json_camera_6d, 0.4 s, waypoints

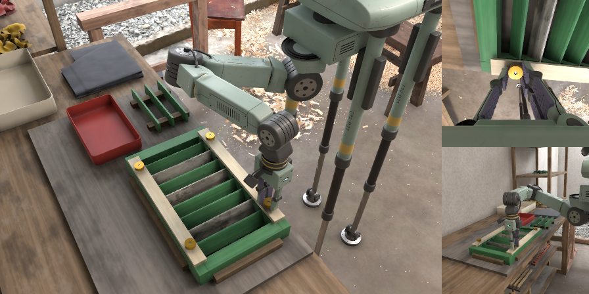R 127 138 1108, 1 71 71, -60 -56 57, 25. Base. Camera 981, 0 -71 -71
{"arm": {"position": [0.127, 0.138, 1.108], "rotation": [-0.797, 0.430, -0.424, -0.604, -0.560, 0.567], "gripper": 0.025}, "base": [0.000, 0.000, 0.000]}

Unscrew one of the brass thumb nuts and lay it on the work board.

{"arm": {"position": [0.126, 0.138, 1.107], "rotation": [0.053, 0.702, -0.710, -0.999, 0.041, -0.034], "gripper": 0.000}, "base": [0.000, 0.000, 0.000]}
